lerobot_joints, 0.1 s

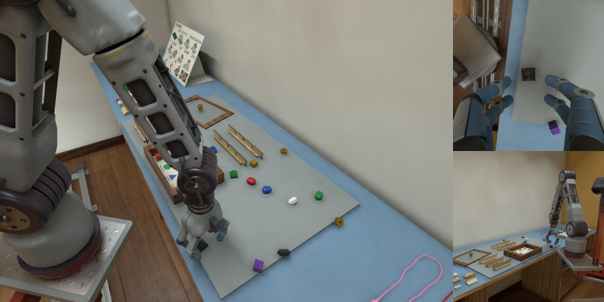R joints 77 20 140 1 20 -43, 384 -334 818, 0 1 -100, 82 -57 -1, 55, tips 18 -36 147, 18 35 147, -18 36 146, -18 -36 146. Torso joints 345. Base. Camera 53 -458 1402, 76 15 -63, 19 -98 0
{"j1.pos": 76.7, "j2.pos": 20.0, "j3.pos": 140.4, "j4.pos": 0.7, "j5.pos": 20.2, "j6.pos": -42.5, "grip.pos": 44, "thumb_x.pos": 18.4, "thumb_y.pos": -35.7, "thumb_z.pos": 146.6, "index_x.pos": 18.4, "index_y.pos": 35.5, "index_z.pos": 146.9, "middle_x.pos": -18.4, "middle_y.pos": 35.6, "middle_z.pos": 146.4, "ring_x.pos": -18.4, "ring_y.pos": -35.6, "ring_z.pos": 146.3, "t1.pos": 344.9, "forward.pos": 0.0, "left.pos": 0.0, "turn_left.pos": 0.0}

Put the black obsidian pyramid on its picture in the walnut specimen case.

{"j1.pos": 76.6, "j2.pos": 20.0, "j3.pos": 140.4, "j4.pos": 0.4, "j5.pos": 20.2, "j6.pos": -42.1, "grip.pos": 44, "thumb_x.pos": 18.4, "thumb_y.pos": -35.8, "thumb_z.pos": 146.5, "index_x.pos": 18.4, "index_y.pos": 35.7, "index_z.pos": 146.2, "middle_x.pos": -18.4, "middle_y.pos": 35.6, "middle_z.pos": 146.1, "ring_x.pos": -18.4, "ring_y.pos": -36.0, "ring_z.pos": 146.2, "t1.pos": 344.9, "forward.pos": -0.2, "left.pos": 0.1, "turn_left.pos": 0.0}
